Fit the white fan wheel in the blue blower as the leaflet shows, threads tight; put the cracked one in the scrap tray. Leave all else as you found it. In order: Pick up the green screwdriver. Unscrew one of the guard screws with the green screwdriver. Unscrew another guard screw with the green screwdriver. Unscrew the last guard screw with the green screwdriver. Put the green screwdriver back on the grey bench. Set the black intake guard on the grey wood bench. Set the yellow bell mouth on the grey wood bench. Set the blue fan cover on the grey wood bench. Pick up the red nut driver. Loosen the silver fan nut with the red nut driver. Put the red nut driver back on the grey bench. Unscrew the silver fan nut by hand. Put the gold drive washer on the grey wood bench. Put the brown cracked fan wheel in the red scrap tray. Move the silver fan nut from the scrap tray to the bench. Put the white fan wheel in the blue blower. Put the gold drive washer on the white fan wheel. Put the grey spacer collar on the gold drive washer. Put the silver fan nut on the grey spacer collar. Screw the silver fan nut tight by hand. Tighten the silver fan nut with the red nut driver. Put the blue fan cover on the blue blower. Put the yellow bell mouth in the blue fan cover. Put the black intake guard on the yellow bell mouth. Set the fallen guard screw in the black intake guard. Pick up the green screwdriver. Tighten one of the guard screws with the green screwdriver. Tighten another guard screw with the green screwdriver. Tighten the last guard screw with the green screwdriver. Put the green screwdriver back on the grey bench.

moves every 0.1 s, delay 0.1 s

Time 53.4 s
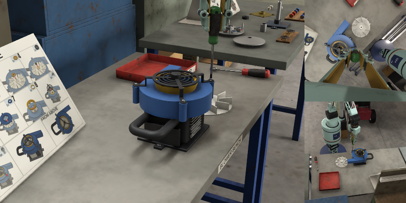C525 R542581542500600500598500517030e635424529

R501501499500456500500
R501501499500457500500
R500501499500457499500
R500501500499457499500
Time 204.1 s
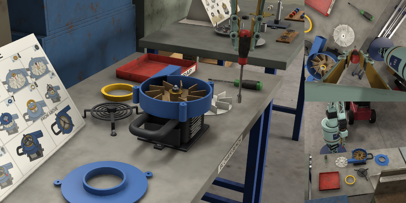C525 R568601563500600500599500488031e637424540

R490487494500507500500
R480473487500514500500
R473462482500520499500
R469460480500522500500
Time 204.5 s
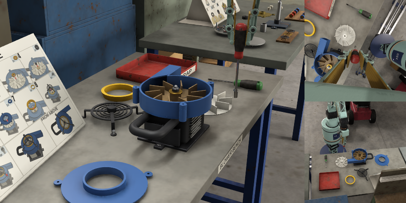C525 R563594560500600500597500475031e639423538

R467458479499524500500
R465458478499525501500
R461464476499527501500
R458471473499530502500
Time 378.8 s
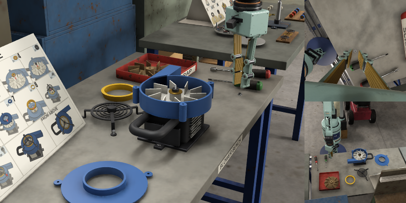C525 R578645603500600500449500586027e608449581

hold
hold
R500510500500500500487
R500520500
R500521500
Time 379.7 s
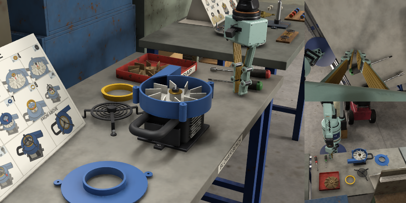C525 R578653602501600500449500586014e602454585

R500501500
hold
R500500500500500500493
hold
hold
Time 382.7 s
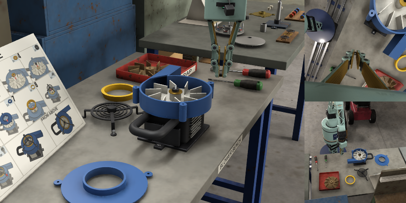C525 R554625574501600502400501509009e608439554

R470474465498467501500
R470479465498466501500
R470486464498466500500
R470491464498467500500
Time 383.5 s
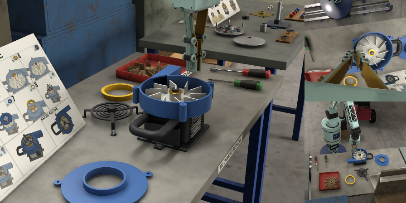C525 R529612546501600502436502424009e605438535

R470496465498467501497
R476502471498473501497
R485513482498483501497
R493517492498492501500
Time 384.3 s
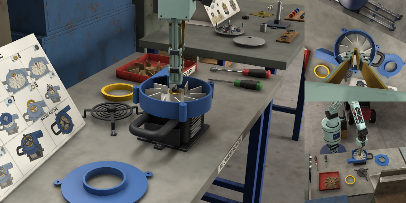C525 R517615532500600500477500403009e596444527

R500500500500500500500
R500500500
hold
hold
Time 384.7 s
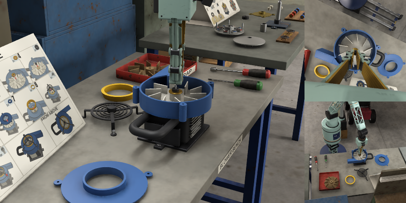C525 R517615532500600500477500403009e596444528

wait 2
R499501500
R499503500
R500505500
R500506500
R500506500
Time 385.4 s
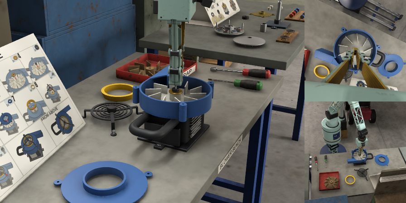C525 R517616532500600500477500403009e595444528

R500505500
hold
R500500500
hold
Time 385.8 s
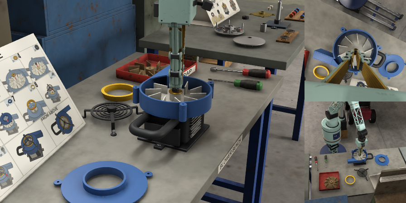C525 R517618532500600500477500403009e595445528

hold
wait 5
R500500500500502500500
R500500500500515500495
R500500500500531500500
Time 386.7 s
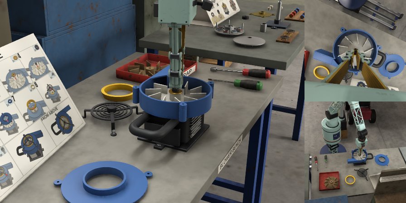C525 R517618532500600500474500404009e595445528

R500500500500540500500
R500501500500541500500
R500501500500541500500
R500501500500541500500
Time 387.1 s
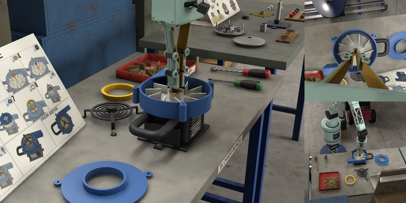C525 R517618532500600500426500433009e594445528

R500501500500541500500
R500501500500541500500
R500501500500541500500
R501501500500541500500
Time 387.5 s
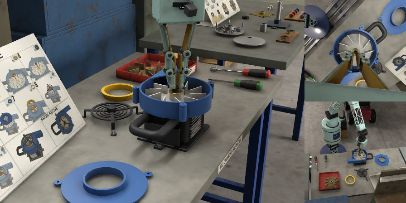C525 R517618532500600500401500487009e595445528

R501501500500541500500
R501501500500541500500
R501501500500541499500
R501501500499541499500
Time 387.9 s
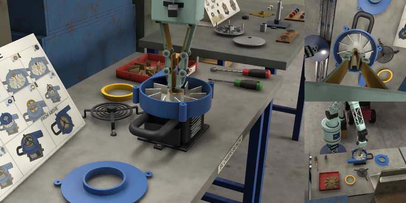C525 R517618532499600500411499545009e595445527

R501501500499542500500
R501501500500542500500
R501501500501542499500
R501501500500541499500
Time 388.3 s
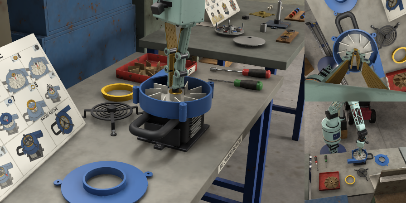C525 R516618532499600500452499588009e595445528

R501501500499541500500
R502501500499541500500
R501501500500541499500
R501501499500541499500
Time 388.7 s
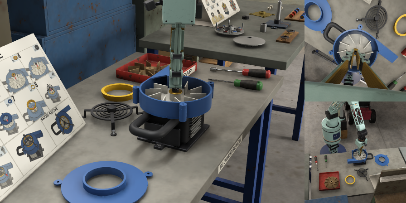C525 R516618532500600500510500599009e595445528

R502501499500541500500
R502501499500542500500
R501501499500542499500
R501501499499541499500
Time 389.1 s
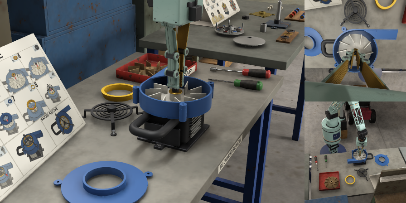C525 R516618532499600501565500576009e595445527

R501501499499541500500
R501501499500541500500
R501501499500541500500
R501501499499541500500
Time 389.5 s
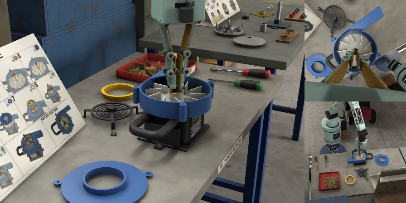C525 R517618532500600501597500526009e594445527

R501501499499542500500
R501501499499542500500
R501501499500541499500
R501501499500541500500
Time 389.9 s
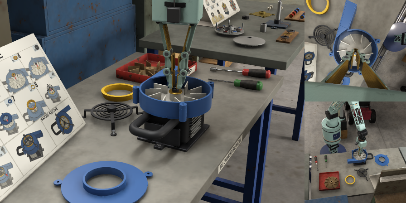C525 R517618532500600500594500466009e594445528

R500501499500541500500
R500501499499542500500
R500501499499542500500
R500501499500541500500
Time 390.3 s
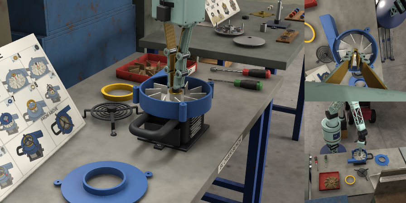C525 R517618532500600500558500418009e594445528

R500501499500540500500
R500501499500529500500
R500501499499513500500
R500501499500503500500
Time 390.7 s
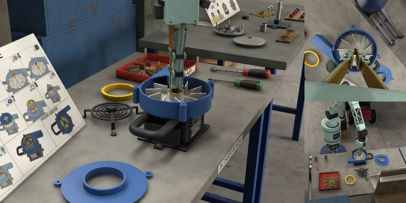C525 R517618532500600500514500401009e594445528

hold
hold
R500500500
hold
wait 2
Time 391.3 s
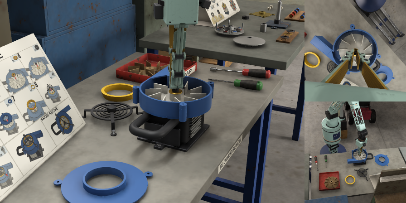C525 R517618532500600500513500401009e594445528

hold
R500500500500500500511
hold
hold
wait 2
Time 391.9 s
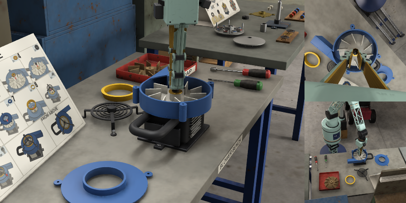C525 R517618532500600500513500401020e594445528

hold
R500500500500492500500
R500500500500478500500
R500499499500468500500
R500499499500463500500
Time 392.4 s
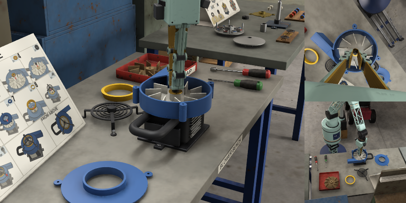C525 R517618532500600500526500404020e594445528

R500500500500461500500
R500500501500459500500
R500500500499459500500
R500500500500459500500
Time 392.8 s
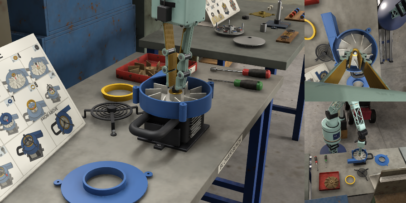C525 R517618532500600500574500432020e595445527

R500501500500459500500
R500500500500458500500
R500500500500459500500
R500500500500459500500
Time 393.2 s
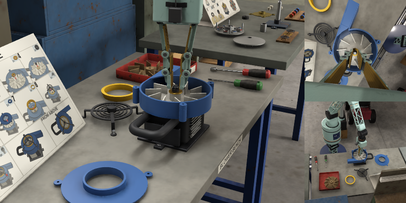C525 R517618532500600500599500486020e595445528

R500500500500459500500
R500500500500459500500
R500500500500458500500
R500500500500459500500
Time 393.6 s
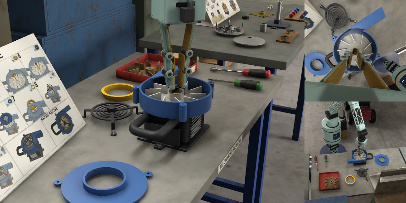C525 R517618532500600500589500545020e595445528

R500500500500459500500
R500500500500459500500
R500500500500458500500
R500500500500458500500
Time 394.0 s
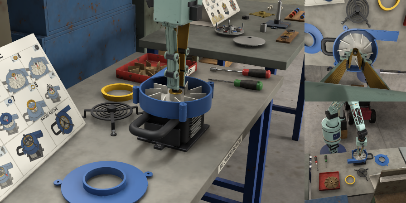C525 R517618532500600500548500588020e595445528

R500500500500459500500
R500500500500459500500
R500500500500459500500
R500500500500459500500
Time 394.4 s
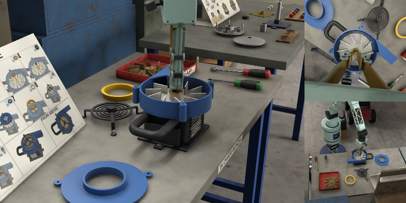C525 R517618532500600500490500599020e594445528

R500500500500459500500
R500500500500458500500
R500500500500458500500
R500500500500459500500
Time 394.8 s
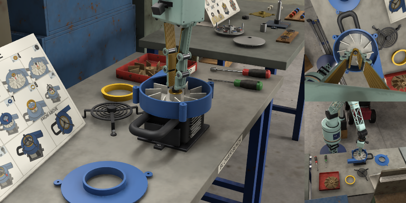C525 R517618532500600500435501576020e594445528

R500500500500459500500
R500500500500459500500
R500500500500459500500
R500500500500459501500
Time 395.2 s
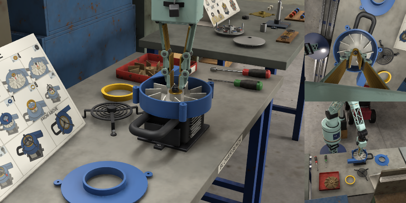C525 R517618532501600500403501526020e594445528

R500500500500459501500
R500500500500459500500
R500500500500458500500
R500500500500458500500
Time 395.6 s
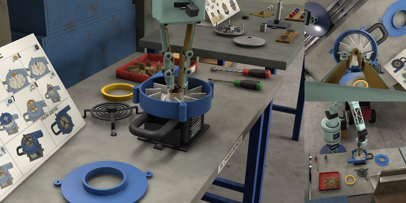C525 R517618532500600500406500467020e594445528

R500500500500459500500
R500500500500459500500
R500500500500459500500
R500500500500461500500
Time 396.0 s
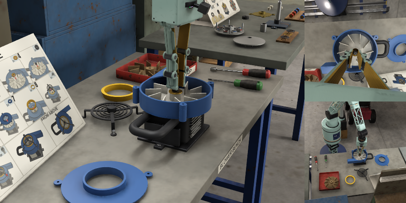C525 R517618532500600500442500419020e594445528

R500500500500474500500
R500500500500489500500
hold
hold
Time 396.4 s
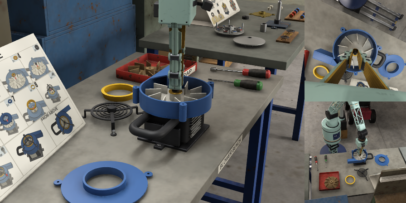C525 R517618532500600500477500403020e595445528

R500500500500501500480
hold
hold
hold
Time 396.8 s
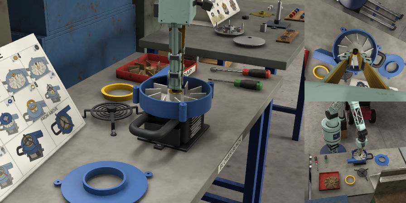C525 R517618532500600500477500403017e594445528

hold
hold
R500500500500502500500
R500500500500515500500
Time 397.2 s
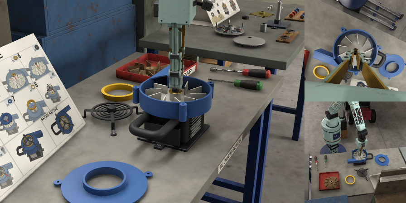C525 R517618532500600500476500403010e594445528

R500500500500531500500
R500500500500540500500
R500500500500541500500
R500500500500541500500
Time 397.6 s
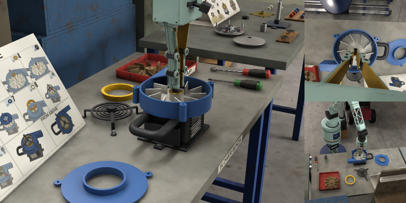C525 R517618532500600500437500423010e594445528

R500500500500541500500
R500500500500541500500
R500500500500541500500
R500500500500542500500
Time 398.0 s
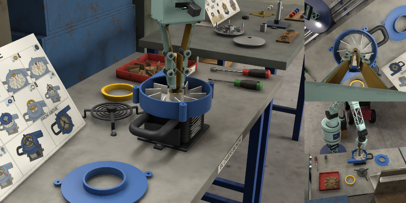C525 R517618532500600500404500472010e594445528

R500500500500542500500
R501500500500541500500
R501500500500541500500
R501500500500541500500
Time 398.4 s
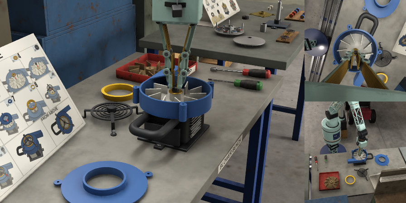C525 R517618532500600500405500532010e594445528

R501500500500541500500
R501500500500541500500
R501500500500541499500
R501500500500542499500
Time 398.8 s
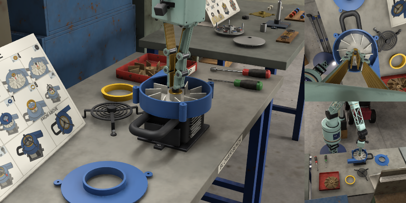C525 R517618532499600500440499580010e595445527

R501500500500542500500
R501500500500541500500
R501500500499541500500
R501500500499541499500
